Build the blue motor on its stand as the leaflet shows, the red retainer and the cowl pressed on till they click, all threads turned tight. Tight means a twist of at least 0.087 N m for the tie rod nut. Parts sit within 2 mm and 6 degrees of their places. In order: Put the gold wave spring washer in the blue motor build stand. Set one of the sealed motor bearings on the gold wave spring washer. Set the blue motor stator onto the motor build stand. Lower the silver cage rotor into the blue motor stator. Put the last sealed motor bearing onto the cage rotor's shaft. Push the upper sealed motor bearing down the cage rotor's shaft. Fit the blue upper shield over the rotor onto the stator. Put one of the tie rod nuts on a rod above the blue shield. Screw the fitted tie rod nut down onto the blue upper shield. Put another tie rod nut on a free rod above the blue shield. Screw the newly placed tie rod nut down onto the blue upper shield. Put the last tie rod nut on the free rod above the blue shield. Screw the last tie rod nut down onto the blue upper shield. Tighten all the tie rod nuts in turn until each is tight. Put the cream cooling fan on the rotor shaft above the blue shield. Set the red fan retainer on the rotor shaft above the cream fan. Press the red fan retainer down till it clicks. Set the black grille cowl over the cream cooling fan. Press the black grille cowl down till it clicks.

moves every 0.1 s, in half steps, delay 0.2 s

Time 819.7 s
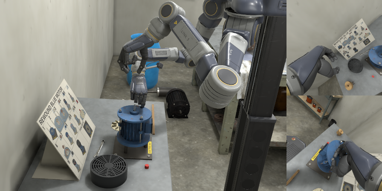C525 R509675592500600500511500401003t516533606i518556609m506545563r490543556l478542551e569633654 L498605524497600499599502488026t515473624i524433625m507433625r490460566l479461559e560589459

Ri500501500m500500505r500500502l501498503
Rm500499504r500500502l501498503
Rr500500502l500500502
hold
Rm500500501r500500502l500501501
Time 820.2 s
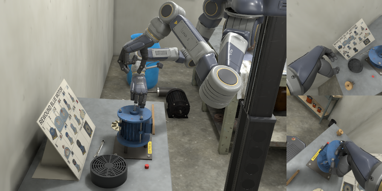C525 R509675592500600500511500401015t517526607i517568608m506544572r490541562l479538557e569633654 L498605524497600499599502488026t515473624i524433625m507433625r490460566l479461559e560589459

Rl500500501
Rl500500501
Rr500499501
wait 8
R503498502499506502500
R503498502499512502500
R502500501500514500500
R502500501500514500500
